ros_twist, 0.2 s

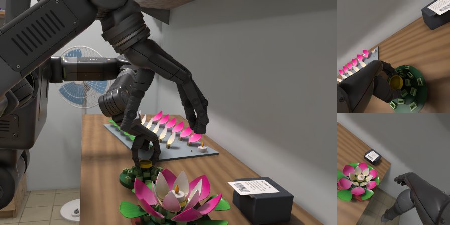R 329 -462 302, 0 0 -100, 100 0 0, 96, tips 15 -12 123, 21 106 124, 4 106 125, -13 107 122, -28 104 102. L 392 -20 64, 0 0 -100, -94 -35 -1, 38, tips 15 -20 124, 24 -73 125, 6 -72 125, -10 -41 57, -21 -41 51. Base. Camera 209 -942 425, 26 94 -21, 97 -25 6

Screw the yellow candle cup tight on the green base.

right_twist: {linear: {x: 0.000, y: 0.000, z: 0.000}, angular: {x: 0.00, y: 0.00, z: 0.00}}
right_gripper: {position: 0.096}
right_thumb: {thumb_x: 0.000, thumb_y: 0.000, thumb_z: 0.000}
right_index: {index_x: 0.000, index_y: 0.000, index_z: 0.000}
right_middle: {middle_x: 0.000, middle_y: 0.000, middle_z: 0.000}
right_ring: {ring_x: 0.000, ring_y: 0.000, ring_z: 0.000}
right_little: {little_x: 0.000, little_y: 0.000, little_z: 0.000}
left_twist: {linear: {x: 0.002, y: -0.001, z: 0.000}, angular: {x: 0.01, y: 0.02, z: -1.91}}
left_gripper: {position: 0.023}
left_thumb: {thumb_x: 0.000, thumb_y: 0.000, thumb_z: 0.000}
left_index: {index_x: 0.000, index_y: 0.000, index_z: 0.000}
left_middle: {middle_x: 0.000, middle_y: 0.000, middle_z: 0.000}
left_ring: {ring_x: 0.002, ring_y: -0.008, ring_z: -0.003}
left_little: {little_x: 0.000, little_y: 0.000, little_z: 0.000}
cmd_vel: {linear: {x: 0.000, y: 0.000}, angular: {z: 0.00}}
